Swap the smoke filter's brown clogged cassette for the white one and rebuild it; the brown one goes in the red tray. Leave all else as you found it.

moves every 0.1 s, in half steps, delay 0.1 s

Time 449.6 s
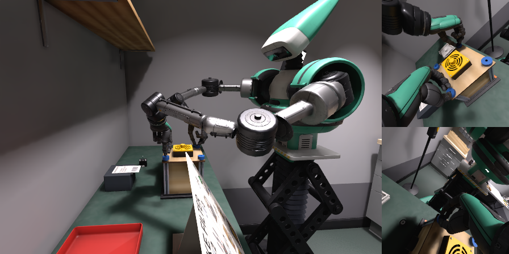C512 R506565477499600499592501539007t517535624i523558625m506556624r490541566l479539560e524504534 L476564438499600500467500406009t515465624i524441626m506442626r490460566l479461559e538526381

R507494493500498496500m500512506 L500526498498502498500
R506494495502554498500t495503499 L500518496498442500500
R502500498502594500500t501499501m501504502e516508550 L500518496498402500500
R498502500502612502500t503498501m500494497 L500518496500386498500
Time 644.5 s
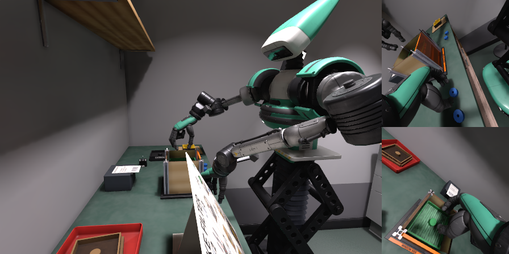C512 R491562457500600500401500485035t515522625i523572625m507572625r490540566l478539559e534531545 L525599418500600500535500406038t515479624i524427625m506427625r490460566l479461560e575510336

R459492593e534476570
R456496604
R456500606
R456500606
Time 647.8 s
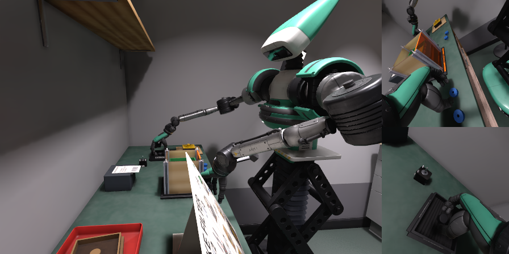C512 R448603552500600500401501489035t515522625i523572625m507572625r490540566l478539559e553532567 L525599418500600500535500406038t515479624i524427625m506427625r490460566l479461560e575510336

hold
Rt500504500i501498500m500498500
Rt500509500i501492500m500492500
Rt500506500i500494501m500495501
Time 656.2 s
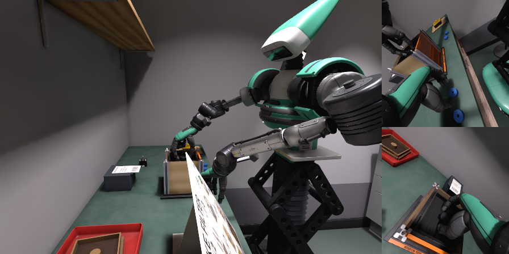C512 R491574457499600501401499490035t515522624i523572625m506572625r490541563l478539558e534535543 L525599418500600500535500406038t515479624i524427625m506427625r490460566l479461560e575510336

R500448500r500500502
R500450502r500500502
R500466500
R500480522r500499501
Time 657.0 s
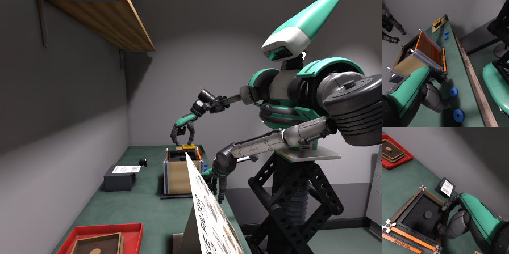C512 R491561471499600500401499490035t515522624i523572625m506572625r490540566l479539559e541528558 L525599417500600500535500406038t515479624i524427625m506427625r490460566l479461560e575510336

R501500611500500498500
R501500611e583454582
R501500611
R501498613
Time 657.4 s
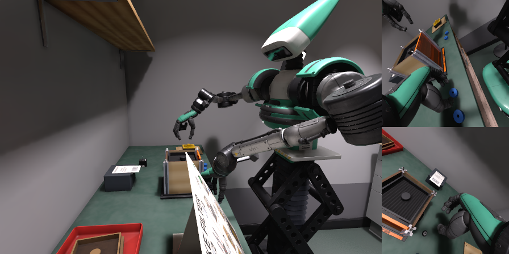C512 R492561494499600500401499490035t515522624i523572625m506572625r490540566l479539559e558519575 L525599418500600500535500406038t515479624i524427625m506427625r490460566l479461560e575510336

R503500611
R503500613
R501500613
R501500611
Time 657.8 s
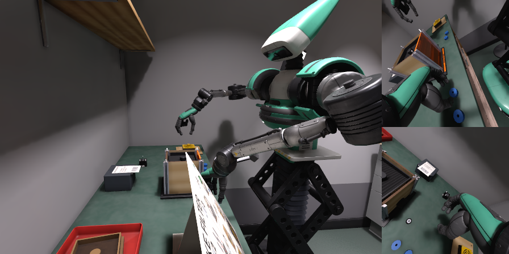C512 R492561518499600501401499490035t515522624i523572625m506572625r490540566l479539559e577508584 L525599418500600500535500406038t515479624i524427625m506427625r490460566l479461560e575510336

R501500611
R503500613500502498500
R503500611
R503500611e546472498
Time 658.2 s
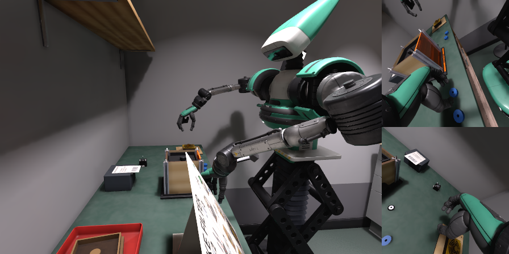C512 R493561541499600501400500490035t515522624i523572625m506572625r490540566l479539559e591497585 L525599418500600500535500406038t515479624i524427625m506427625r490460566l479461560e575510336

R501500611e540480498
R501506611498500500500e528484497
R504518607e518492498
R502536601
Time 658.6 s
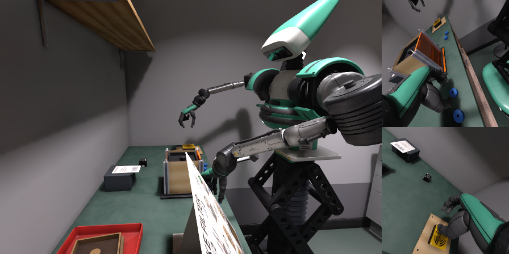C512 R493562565500600500400500491035t515522624i523572625m506572625r490540566l479539559e598494585 L525599418500600500535500406038t515479624i524427625m506427625r490460566l479461560e575511336

R501556591
R503578571
R501594548
R502590526
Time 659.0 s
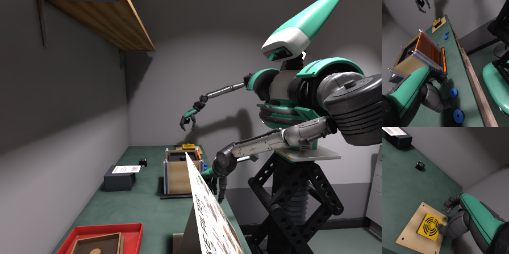C512 R493575582499600500400499491035t515522624i523572625m506572625r490540566l479539559e595497585 L525599418500600500535500406038t515479624i524427625m506427625r490460566l479461560e575511336

R501572512
R502546502
R502520500
hold
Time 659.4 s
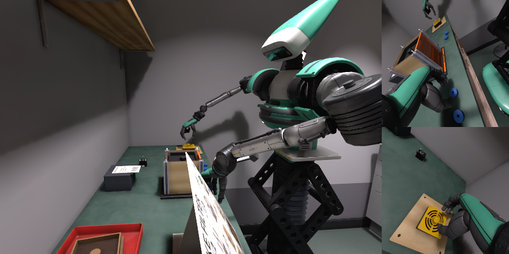C512 R493588585500600500400500491035t515522624i523572625m506572625r490540566l479539559e591500586 L525599418500600500535500406038t515479624i524427625m506427625r490460566l479461560e575511336

hold
hold
hold
R496526498500496498500
R492548497498494498500
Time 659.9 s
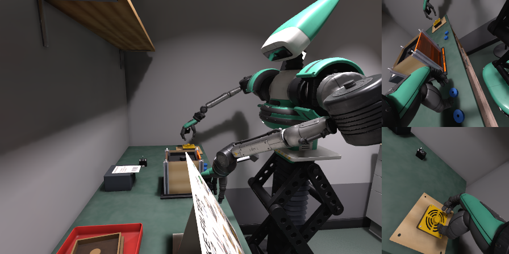C512 R493589585499600500400499491035t515522624i523572625m506572625r490540566l479539559e590501586 L525599418500600500535500406038t515479624i524427625m506427625r490460566l479461560e575510336

R494552499
R498540502
R500522500
hold
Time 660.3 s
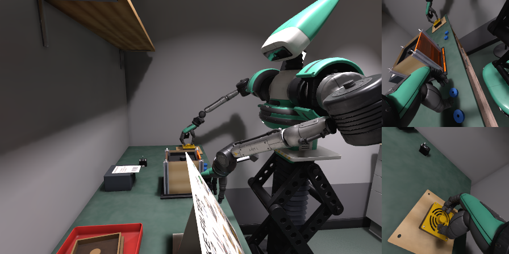C512 R492598584500600500401500489035t515522624i523572625m506571625r490540566l479539559e586505585 L525599418500600500535500406038t515479624i524427625m506427625r490460566l479461560e575511336

Ri500501501
Rm501501501
Rt500502500i500499500m501498500
R500504500t500508500i500494500m500492500
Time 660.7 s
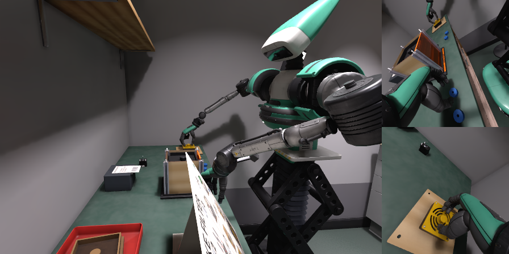C512 R492598584500600500401500489035t515522624i523572625m507572625r490540566l479539559e586505585 L525599418500600500535500406038t515479624i524427625m506427625r490460566l479461560e575511336

Rt500511500i500488500m500488500
Rt500510500
Rt500505499i500498499m500501499
Rt501512496i499499498m499500498r500500497l500500498
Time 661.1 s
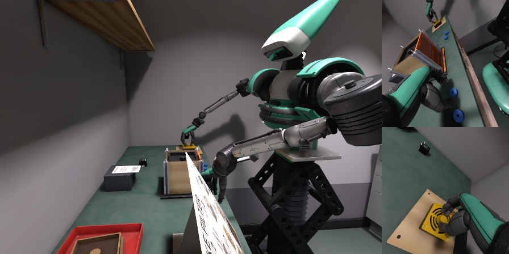C512 R492598584500600500401500489020t515528625i524564625m506563625r490540566l479539559e586505585 L525599417500600500535500406038t515479624i524427625m506427625r490460566l479461560e575511336

R500502500t502518493i499496497m499497496
R498486500i499495498m500495497r500500497l501500497
R498466500t501515495i499492498m500492497r500500497
R498432498t501513496l501501497
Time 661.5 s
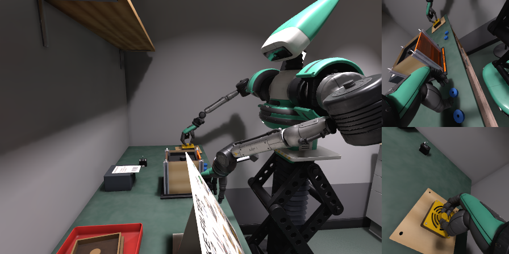C512 R492596584500600500401500488013t516535622i523564624m506563623r490540562l479539556e587504586 L525599418500600500535500406038t515479624i524427625m506427625r490460566l479461560e575511336

R499406494r500500497
R499392486t501514496i499492498m500491497l500500498
R498390476r500501497l500500498
R495394463
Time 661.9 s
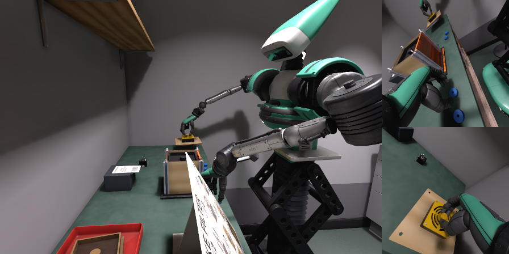C512 R492573581500600500401500488012t515535623i523562624m506562624r490540558l479540553e594497585 L525599418500600500535500406038t515479624i524427625m506427625r490460566l479461560e575510336

R495400451500500500500t501516495i499492498m499490497r500501498l500501498
R492410435e512496499
R494422421500502500500
R493438409t501517494i499491498m500490496r500501499l500501499
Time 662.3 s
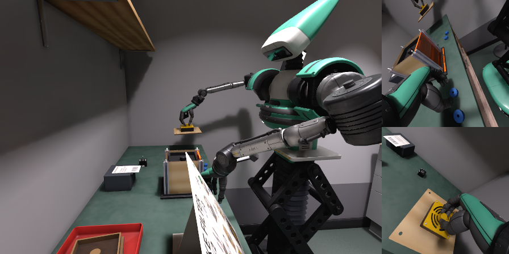C512 R491557569500600500401500489012t515535623i523562625m505561625r490541557l478540552e597495585 L525599418500600500535500406038t515479624i524427625m506427625r490460566l479461560e575510336

R491452401
R490466395500500500500
R490476391i499492497r499502499
R493488389
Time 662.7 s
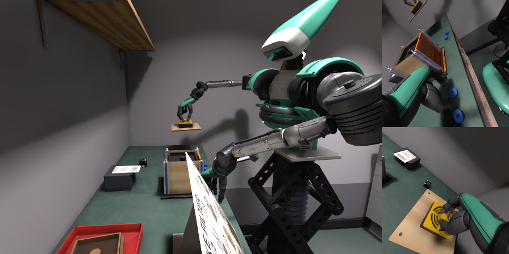C512 R489549547500600500401500489011t515535623i524561625m505561625r490542556l478541551e591498585 L525599418500600500535500406038t515479624i524427625m506427625r490460566l479461560e575510336

R493494389500500500500
R493496389
R491496389
R491498389
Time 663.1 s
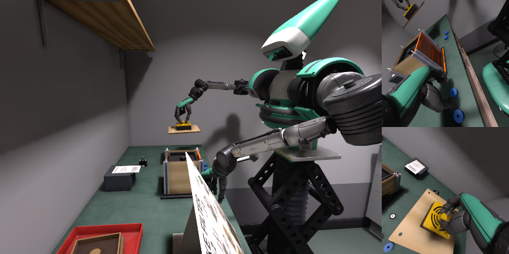C512 R488548524500600500401500489011t515535623i524561625m506561625r489543556l478541551e575508583 L525599418500600500535500406038t515479624i524427625m506427625r490460566l479461560e575510336

R491498387e407548463
R493498387e406542453
R493498387500500502500
R493500389
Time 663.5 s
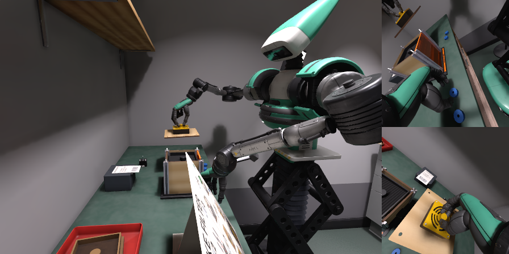C512 R486549500500600500401500489011t515535623i524561625m506561625r489543556l478541551e556517574 L525599418500600500535500406038t515479624i524427625m506427625r490460566l479461560e575510336

R493498389
R493498389
R493498389e424514410
R494504393
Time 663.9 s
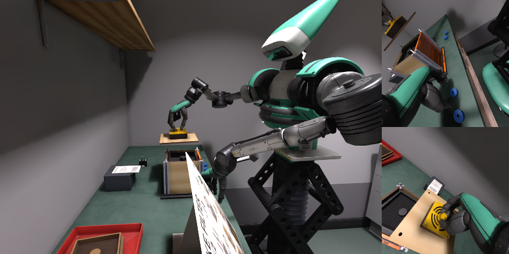C512 R484549477501600500401501489011t515535623i524561625m506561625r489543556l478541551e539523557 L525599418500600500535500406038t515479624i524427625m506427625r490460566l479461560e575510336

R495512403
R498516440
R500514478500502502500
R502522500
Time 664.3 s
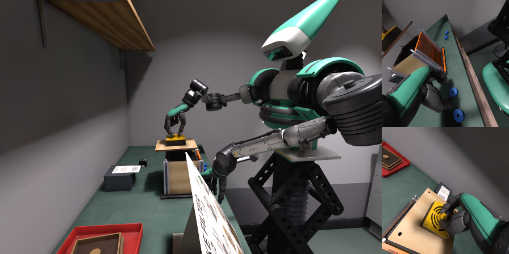C512 R483552463500600500400500490011t515535623i524561625m506561625r489543556l478541551e532526545 L525599417500600500535500406038t515479624i524427625m506427625r490460566l479461560e575510336

R502528502
R500522502
hold
hold
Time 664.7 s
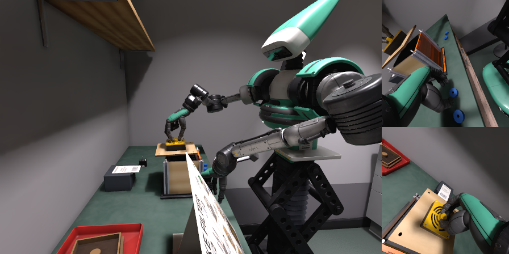C512 R483556463500600500400500490011t515535623i524561625m506561625r489543556l478541551e533527546 L525599418500600500535500406038t515479624i524427625m506427625r490460566l479461560e575510336

hold
hold
Ri498492497m500489495
hold
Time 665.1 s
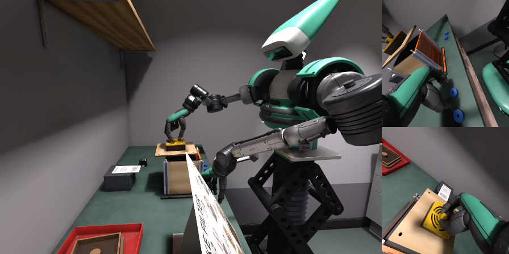C512 R483556463500600500400500490011t515534624i524561625m506561625r489543556l478541551e533527546 L525599418500600500535500406038t515479624i524427625m506427625r490460566l479461560e575510336

hold
hold
R511496493502500500500
R522494484
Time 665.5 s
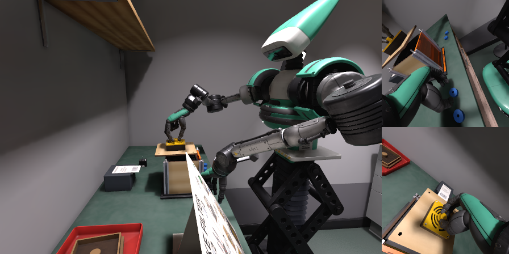C512 R484556463500600500400500490011t515534624i523561625m506561625r489543556l478541551e533527545 L525599418500600500535500406038t515479624i524427625m506427625r490460566l479461560e575510336

R528494477502500502500
R530494477502502502500
R528496479504502502500
R522500484
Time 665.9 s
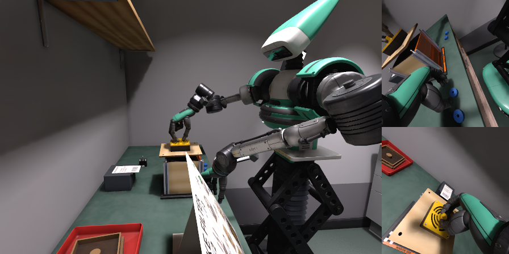C512 R490555458499600502400499491011t515534624i523561625m506561625r489543556l478541551e531528542 L525599418500600500535500406038t515479624i524427625m506427625r490460566l479461560e575510336

R513504489
R504506496
R502506500
R500506500
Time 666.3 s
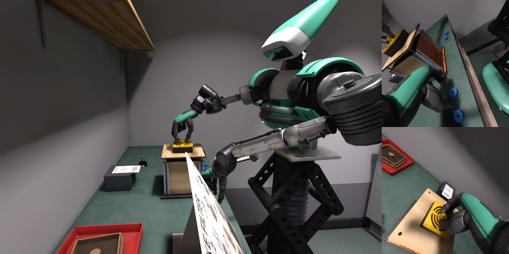C512 R491557457499600503400499491011t515534624i523561625m506561625r489543556l478541551e531529540 L525599418500600500535500406038t515479624i524427625m506427625r490460566l479461560e575510336

R500506500
R502508500
hold
hold
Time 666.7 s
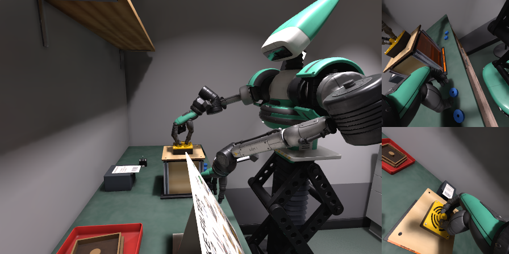C512 R492558457499600503400499491011t515534624i523561625m506561625r489543556l478541551e531530541 L525599418500600500535500406038t515479624i524427625m506427625r490460566l479461560e575510336

R500498500
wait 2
R500502500t500517494m500489494
R500506500
R500508500e500496504
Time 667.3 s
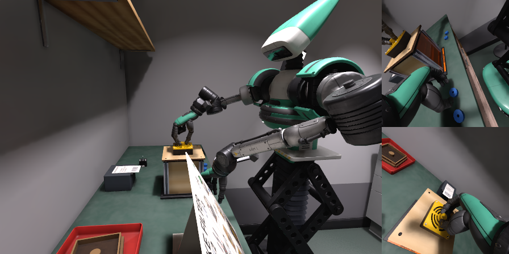C512 R491559457499600503400499491012t515534624i523561625m506560625r489543556l478541551e531530541 L525599418500600500535500406038t515479624i524427625m506427625r490460566l479461560e575510336

R502506500
hold
R500500500
hold
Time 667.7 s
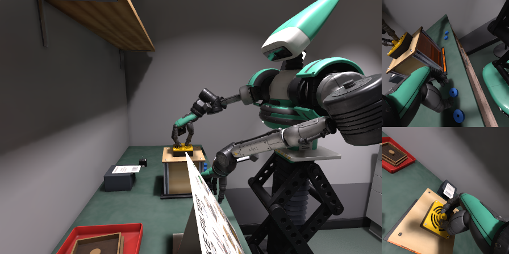C512 R491560457499600503400499491012t515534624i523561625m506561624r489543556l478541551e531529541 L525599418500600500535500406038t515479624i524427625m506427625r490460566l479461560e575510336

hold
Rt500513496i499494498m500492496
Rt500504499i500498500m500497499
Rt500499500i500501500m500501500
Rt500499500i500501500m500501500
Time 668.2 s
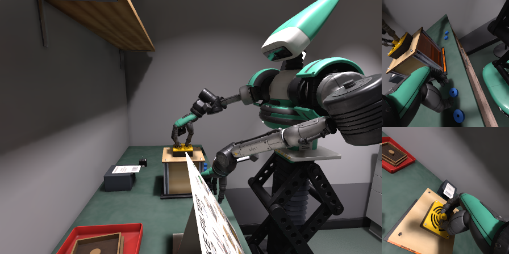C512 R491560457499600503400499491014t515533624i524562625m506561625r489543556l478541551e531529541 L525599418500600500535500406038t515479624i524427625m506427625r490460566l479461560e575510336

Rt500499500i500502500m500502500
Rt500498500i500502500m500502500
Rt500494500i500506500m500506500r500499501l500499501
Rt500490500i500509500m500510500r500499502
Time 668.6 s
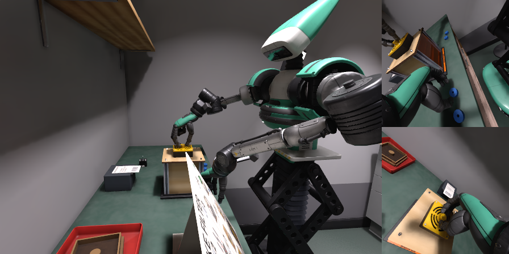C512 R491560457499600503400499491020t515530624i524565625m506565625r490543556l478541551e531529541 L525599418500600500535500406038t515479624i524427625m506427625r490460566l479461560e575510336

Rt500491500m500508500r500498506l501498505
Rr500499504l501499504
Rr500499507
Rl500500502
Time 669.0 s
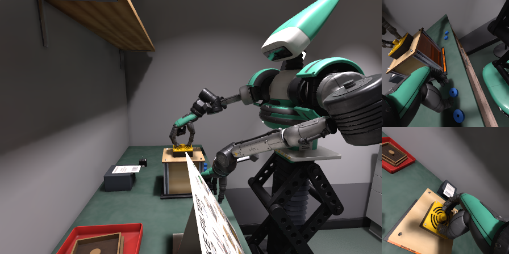C512 R491560457499600503400499491037t515521624i524573625m506573625r490541563l478540556e531529541 L525599418500600500535500406038t515479624i524427625m506427625r490460566l479461560e575510336

R500498500r500499503
R500484500r500500502l500500502
R500472500
R500472500l501500502
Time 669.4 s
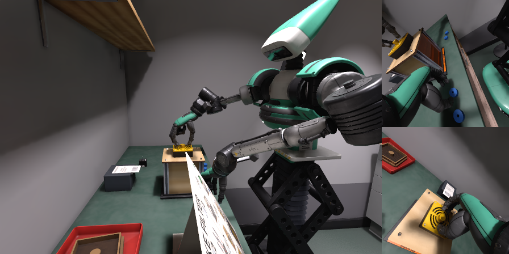C512 R491557457499600503400499491037t515521624i524573625m506573625r490541566l478539558e531528541 L525599418500600500535500406038t515479624i524427625m506427625r490460566l479461560e575510336

R502478502500498500500
R507476513500492500500
R514472525500484500500l500500501
R522480540500474498500
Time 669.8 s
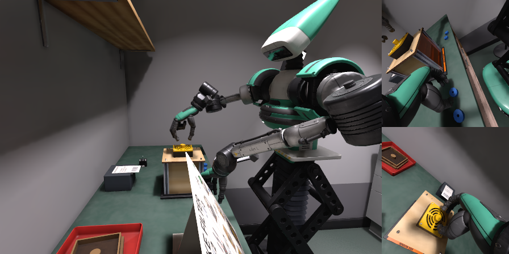C512 R493552459498600503401499485037t515521624i524573625m506573625r490541566l479539559e531526544 L525599417500600500535500406038t515479624i524427625m506427625r490460566l479461560e575510336

R527492551500466498500
R531500557498462498500
R531500557498462498500
R531500555498462496500
